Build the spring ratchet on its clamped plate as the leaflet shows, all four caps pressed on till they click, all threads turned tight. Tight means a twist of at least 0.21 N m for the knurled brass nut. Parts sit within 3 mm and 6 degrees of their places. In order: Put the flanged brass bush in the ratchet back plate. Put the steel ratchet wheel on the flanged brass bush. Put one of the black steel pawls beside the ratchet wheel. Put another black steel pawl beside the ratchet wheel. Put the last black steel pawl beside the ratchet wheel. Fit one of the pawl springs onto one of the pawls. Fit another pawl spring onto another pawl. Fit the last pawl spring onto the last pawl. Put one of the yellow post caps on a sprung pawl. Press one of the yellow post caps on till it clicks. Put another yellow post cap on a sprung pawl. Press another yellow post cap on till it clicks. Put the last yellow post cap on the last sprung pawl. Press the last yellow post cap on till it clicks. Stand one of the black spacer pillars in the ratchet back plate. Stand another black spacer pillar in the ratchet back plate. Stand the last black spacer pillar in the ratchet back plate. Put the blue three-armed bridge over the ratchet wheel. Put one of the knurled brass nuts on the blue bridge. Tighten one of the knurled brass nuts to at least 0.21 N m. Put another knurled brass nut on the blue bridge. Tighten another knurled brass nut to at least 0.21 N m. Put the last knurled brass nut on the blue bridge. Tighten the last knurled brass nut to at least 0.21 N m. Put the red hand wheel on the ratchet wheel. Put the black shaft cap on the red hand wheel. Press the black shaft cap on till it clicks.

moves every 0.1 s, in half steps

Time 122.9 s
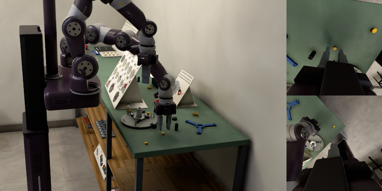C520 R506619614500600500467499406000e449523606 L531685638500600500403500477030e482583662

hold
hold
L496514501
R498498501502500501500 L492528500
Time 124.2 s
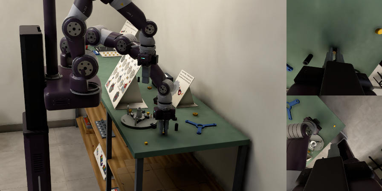C520 R506618614499600500467500406000e449523606 L530691638500600500403500477013e483588661

L490446520494498498500
L478428546485496495500
R496502501501498498530 L468422572478494496500
R498528501501484498500e524496503 L460420584475492494500e484440545
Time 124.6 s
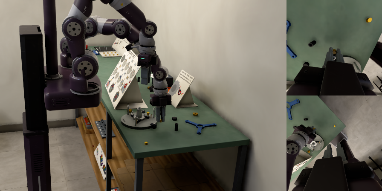C520 R506619614500600501469501405029e449523606 L525676648504599488403501474013e479570669

R500560500498468499500e524498503 L459422588476492495500e461408580
R505590497498452499500 L451426588481486494500
R506610495500442500500 L443430587487480496500
R506618493501438498500 L429442583499468502500
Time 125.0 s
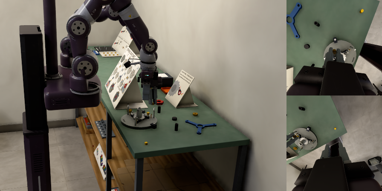C520 R508639613499600501503501400030e462527607 L515661666510597477407501462013e469552685

R504620493501436498500 L414458579512458510500
R504618493499436498500 L397484572524446518500
R506620493499436496500 L392510562530442524500
R506618493501436496500e615574507 L418552542525456520500e493490489
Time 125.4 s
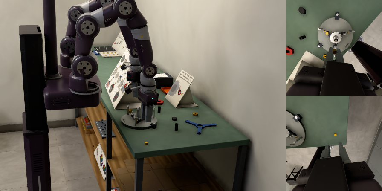C520 R509661612499600500542501409030e482540609 L498659678506600493424499435013e459541688

R504612495501442498500 L453584524515474513500e544550484
R503592497499458498500 L480588511507488506500e555560485
R502566499499476498500 L494566505
R498538499501490498500 L496538501
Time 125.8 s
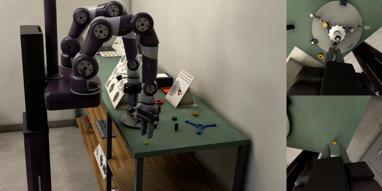C520 R511682611499600500568501427030e498555610 L492676681500600500433500426013e467552685

R496518501 L494518500
R496508501501500498500 L496508501500500500500
hold
hold
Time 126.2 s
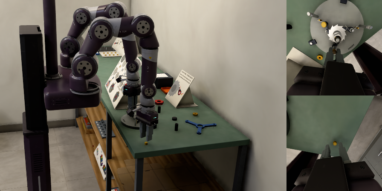C520 R510684611500600500568500427030e500557610 L492678681500600500433500426013e469554685

hold
hold
hold
L496504499
L498510499
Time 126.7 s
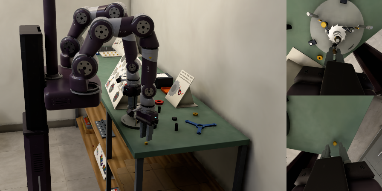C520 R510684611500600500568500427030e500557610 L492678681500600500433500426013e469554685

L498512499
L499510502
L498508501
L498508501
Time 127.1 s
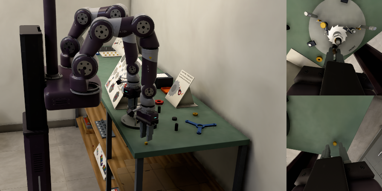C520 R510684611500600500568500427030e500557610 L492680681500600500433500426013e471556685

hold
L498502499500500500510
L498502499500500500507
L498498501
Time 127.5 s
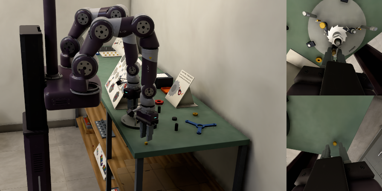C520 R510684611500600500568500427030e500557610 L492681681500600500433500426020e471557684

L498486501
L498476501
L496482501
L498492499
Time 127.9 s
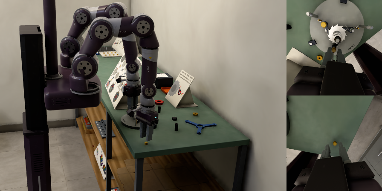C520 R510684611500600500568500427030e500557610 L491678681500600500433500426020e469554685

hold
hold
hold
L498498501500500500480
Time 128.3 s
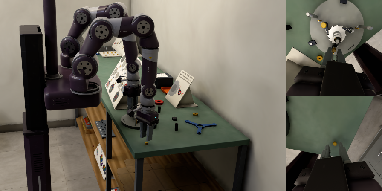C520 R510684611500600500568500427030e500557610 L492678681500600500433500426020e469554685

hold
hold
hold
L498502501
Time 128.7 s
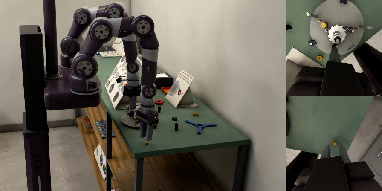C520 R510684611500600500568500427030e500557610 L492678681500600500433500426000e469554685

L498510501
L498516499
L498518499
L498520499
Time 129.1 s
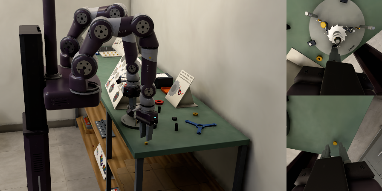C520 R510683611500600500568500427030e500557610 L491680681500600500433500426000e470556684

hold
hold
R506516500 L498510499
R507530498e507530498 L496496501e506508500
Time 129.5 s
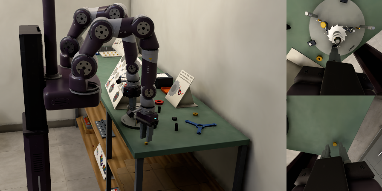C520 R511686611500600500568500427030e501559610 L491680681500600500433500426000e470556684

R505532497e505532497 L496466501e485472502
R501520498e501522498 L499430502498498499500e464444510
R494508500 L511400512499488498500e448432520
R494500500501500498470 L530396526500474500532
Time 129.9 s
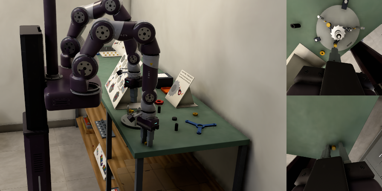C520 R511690611500600500568500427030e501564610 L493665682501600500437500423000e464546686

L561424547500450500500
R501496504500498500500 L591466565499430502500
R499476516500494500500e498476512 L604510573499422502500e532518524
R495452532500490500500e491452524 L602540572502424501500e568566537
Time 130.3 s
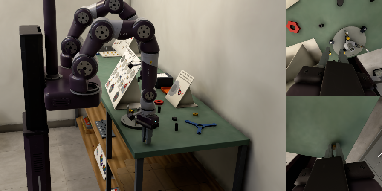C520 R511687613500600500570500429013e501562611 L512660695500600500479500402032e467546694

R484440566500478500500 L592562569500428500500
R475442597500466500500 L580570561501436498500
R470444614499460502500 L557568546501452498500
R471444619499458502500 L535558529501470498500
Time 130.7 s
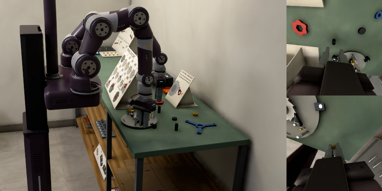C520 R507675632500600499585499447013e493551624 L526674706499600499519500402032e480562701

R471446619502458501500 L517540513501486496500
R471450617502458501500 L505524504
R472472613502460501500
R476500601501464502500
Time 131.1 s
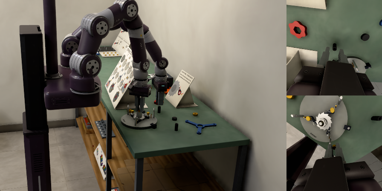C520 R501668655501600499596499473013e481545637 L528679707500600500522500403032e483568702

R483532564503478503500 L498500499
R494550525
R497544503
R499526498
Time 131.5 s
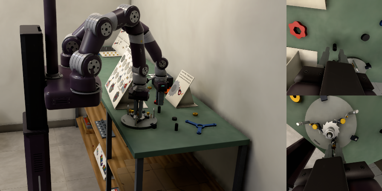C520 R500676661499600500598501480013e483552644 L528679707500600500522500403032e483568702

hold
hold
R498498501
hold
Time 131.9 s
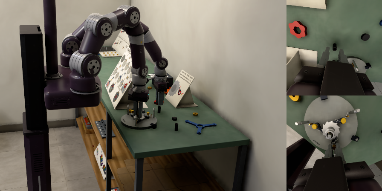C520 R500677661500600501598501480013e484553645 L528679707500600500522500403032e483568702

hold
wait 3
R499500496 L499498498
Re508496509
hold
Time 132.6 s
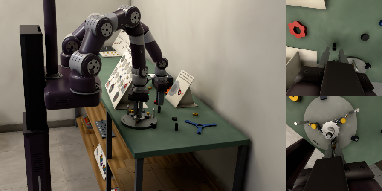C520 R500677661500600501598500479013e484553645 L528679706500600500522500403032e483568702

hold
R498498499
hold
R496502501
R491508502499500498500
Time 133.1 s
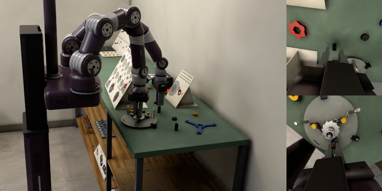C520 R500677661500600500598500480013e484553645 L528679706500600500522500403032e483568702

R493510502
R496510501
R498510499
R498510499
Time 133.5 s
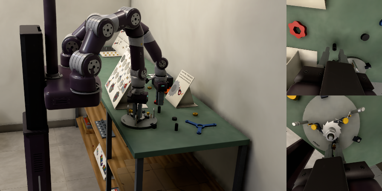C520 R499680661501600500598499480013e485555647 L528679706500600500522500403032e483568702

hold
R498500499500500500510
R498500499500500500507
hold
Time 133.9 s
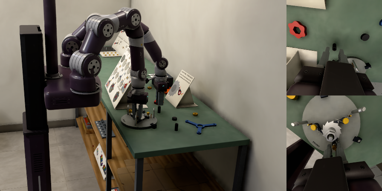C520 R499680661500600500598499480020e485556647 L528679706500600500522500403032e483568702

hold
L499498498
R498486499
R498476499
R498480499
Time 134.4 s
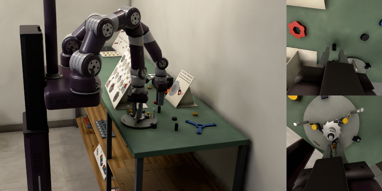C520 R499678661501600500598499480020e484554646 L528679706500600500522500403032e483568701

hold
hold
R501500498500500500480
hold
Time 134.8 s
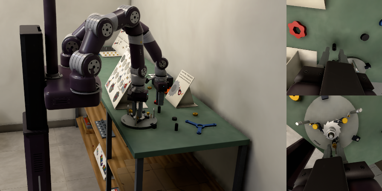C520 R499677661500600500598499480014e484553646 L528679706500600500522500403032e483568701

R498498499
hold
R498500499
R498506499
R498514499
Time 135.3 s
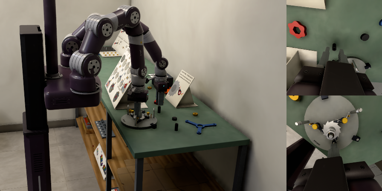C520 R499678661500600500598500480000e484554646 L528679706500600500522500403032e483568701

R498518499
R499520498
R499520498
hold
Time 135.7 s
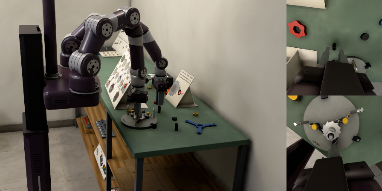C520 R499679661501600500598499480000e485555647 L528679706500600500522500403032e483568702

hold
hold
R498508499 L500516500
R498494499 L502530501499498502500
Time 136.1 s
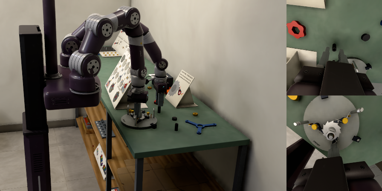C520 R499678661501600500598499480000e484555647 L528682706500600500522500403032e483569702

R498464499 L502532501
R504432495500502500500 L498520499500500500500
R527428466500514500500 L495508496
R557446436500528500500 L495502496501500498479
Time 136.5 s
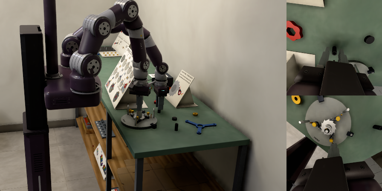C520 R503667657501600500596499473000e482547641 L528685706500600500523500403031e485573702

R582470414500536500500
R593486407500540500500 L501494498
R596494403498542499500 L497470489
R594496403498542499500 L490444472500498500500
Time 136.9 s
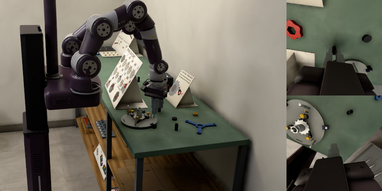C520 R522664639500600501585501447000e490545627 L528682705500600500523500403015e484571701

R592494402498542499500 L480426442500496500495
R589494405498542499500 L471420414500494500504
R577496419499536498500 L467418400499492502500
R558498438499526498500 L469426403499492502500
